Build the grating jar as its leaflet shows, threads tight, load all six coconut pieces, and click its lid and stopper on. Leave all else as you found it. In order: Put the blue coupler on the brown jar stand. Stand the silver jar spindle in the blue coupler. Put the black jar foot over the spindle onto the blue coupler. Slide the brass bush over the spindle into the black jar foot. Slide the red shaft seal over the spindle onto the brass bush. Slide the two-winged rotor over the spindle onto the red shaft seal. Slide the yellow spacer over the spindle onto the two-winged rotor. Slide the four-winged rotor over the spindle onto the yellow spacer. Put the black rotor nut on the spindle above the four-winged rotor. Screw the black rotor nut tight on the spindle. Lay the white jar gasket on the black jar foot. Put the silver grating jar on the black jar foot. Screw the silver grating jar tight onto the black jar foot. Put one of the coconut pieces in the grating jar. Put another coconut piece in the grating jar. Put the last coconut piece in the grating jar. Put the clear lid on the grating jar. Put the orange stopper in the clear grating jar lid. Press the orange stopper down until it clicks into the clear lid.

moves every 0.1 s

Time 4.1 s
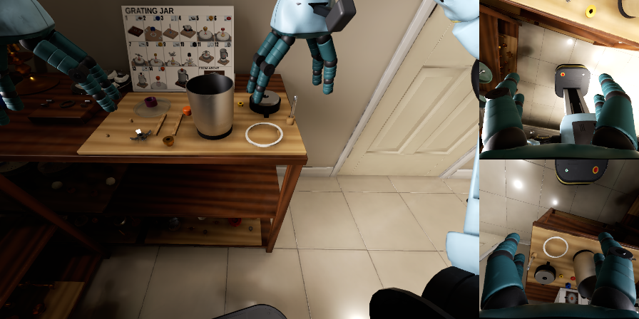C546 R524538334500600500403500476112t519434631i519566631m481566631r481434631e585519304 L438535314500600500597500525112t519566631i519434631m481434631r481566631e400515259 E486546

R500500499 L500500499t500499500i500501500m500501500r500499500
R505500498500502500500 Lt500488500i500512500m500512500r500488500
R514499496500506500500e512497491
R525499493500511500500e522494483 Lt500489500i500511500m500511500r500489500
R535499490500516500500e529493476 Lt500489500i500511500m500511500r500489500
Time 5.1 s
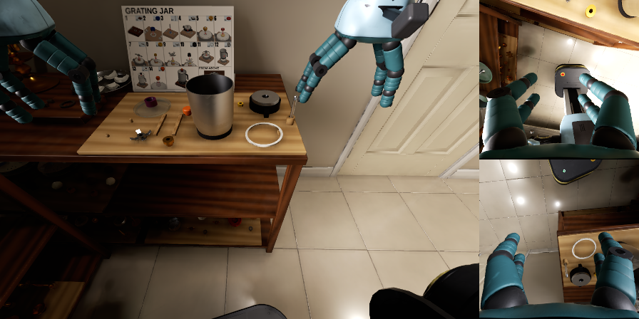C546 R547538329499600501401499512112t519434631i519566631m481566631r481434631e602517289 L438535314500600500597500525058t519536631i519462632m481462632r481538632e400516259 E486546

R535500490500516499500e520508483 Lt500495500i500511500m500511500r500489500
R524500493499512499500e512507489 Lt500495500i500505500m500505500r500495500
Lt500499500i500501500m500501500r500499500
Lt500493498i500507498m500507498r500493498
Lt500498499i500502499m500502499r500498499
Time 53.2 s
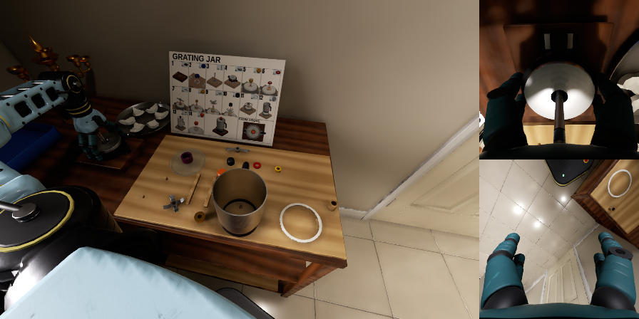C549 R607537258500600500453500588112t519434631i519566631m481566631r481434631e612518190 L385618374501600500522500597104t519560632i519440633m481439632r481562632e393552298 E533549

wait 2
Lr500498501
Lt500498501
L501495499m500501501r500497501
L500487499t499498501
L500480499t499498501m500502501r500497501e498502498
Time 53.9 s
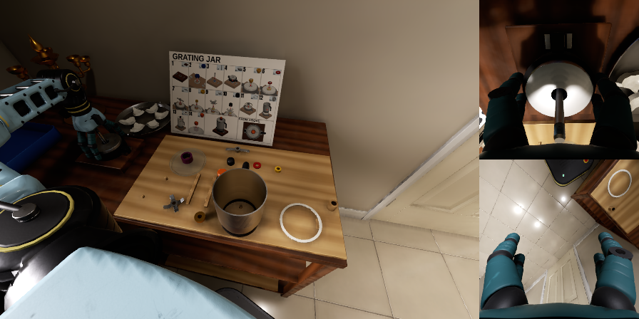C549 R607537258500600500453500588112t519434631i519566631m481566631r481434631e612518190 L384616374501600500523500597104t519560633i519440633m481438633r481562633e393552298 E533549

L500475499
L501477499t500499500i500502500m500501500
L501484499t500503499i500499499m500499499r500502499
Lt500505498i500497498m500497498r500503498
Lt500505498i500496498r500504498
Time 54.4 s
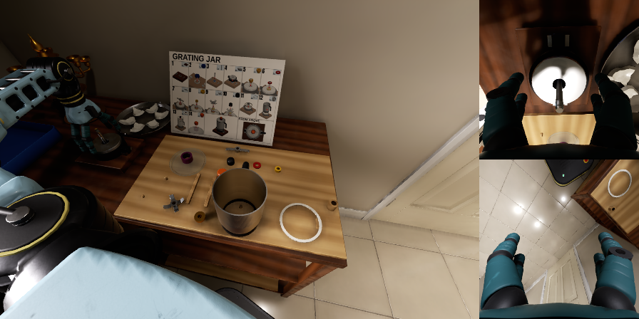C549 R607537258500600500453500588112t519434631i519566631m481566631r481434631e612518191 L384609374501600500523500597107t519562632i519439632m481438632r481562632e393552297 E533549

Li500496499m500497499
Lt500502499
hold
L500495499
L500489498
L500485499
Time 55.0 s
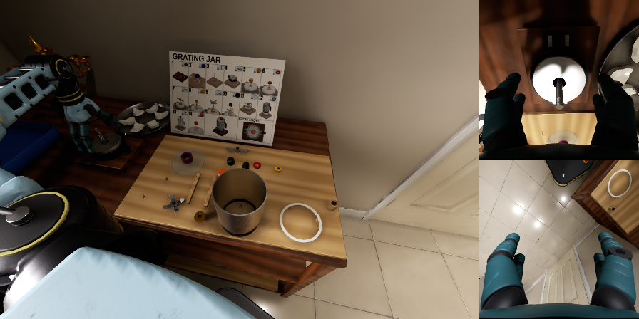C549 R607537258500600500453500588112t519434631i519566631m481566631r481434631e612518191 L384607374501600500523500597112t519564631i519436631m481436631r481564631e393552297 E533549

L500484499
L500488499
hold
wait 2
L501498498
hold
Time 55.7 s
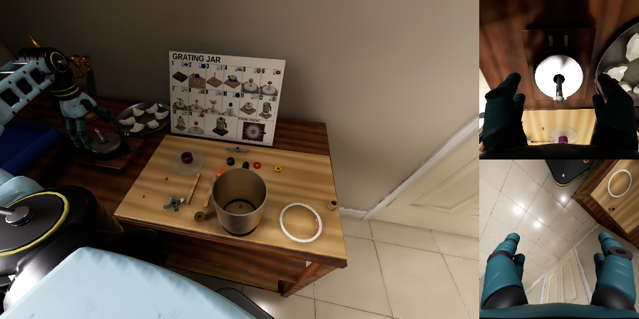C549 R607537258500600500453500588112t519434631i519566631m481566631r481434631e612518191 L384604374501600500523500597112t519564631i519436631m481436631r481564631e393551297 E533549

hold
L500499499
B498502500
B490509500
B479520499
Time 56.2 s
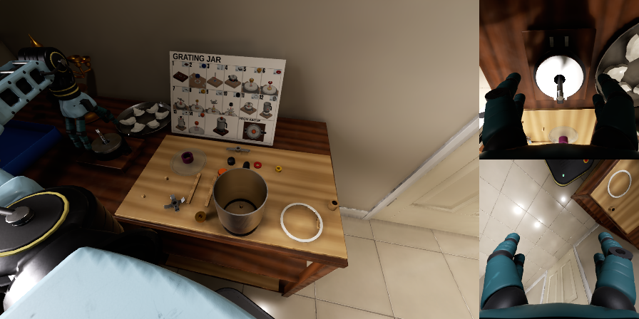C549 R607538258500600500453500588112t519434631i519566631m481566631r481434631e610518190 L384603373501600500523500597112t519564631i519436631m481436631r481564631e391551297 E533549

B470529498
B466534498
B468532499
B475525499
B485514500
